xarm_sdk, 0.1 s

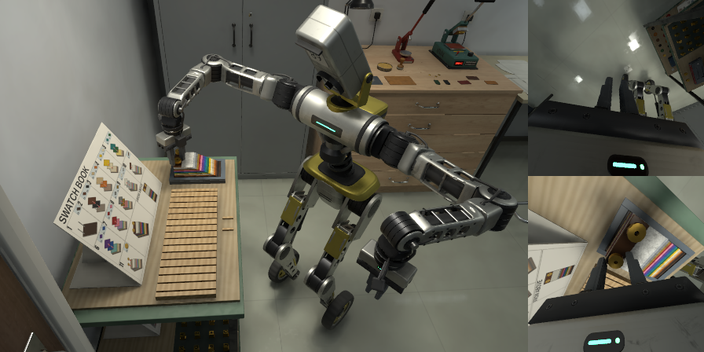R 421 -389 104, 0 0 -100, -100 -7 0, 35. L 419 400 179, 0 0 -100, 1 -100 0, 14. Base. Camera 958 520 915, -56 -51 -65, -70 71 5
right.set_servo_cartesian([420.6, -388.7, 103.7, -180.0, 0.2, -85.8])
right.set_gripper_position(267)
left.set_servo_cartesian([419.1, 400.0, 178.6, 180.0, 0.1, 0.3])
left.set_gripper_position(108)
base.move(0.0, 0.0, 0.0)

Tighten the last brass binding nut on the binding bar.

right.set_servo_cartesian([420.6, -388.7, 103.7, -180.0, 0.2, -60.3])
left.set_servo_cartesian([419.1, 400.0, 178.7, 180.0, 0.1, 0.3])
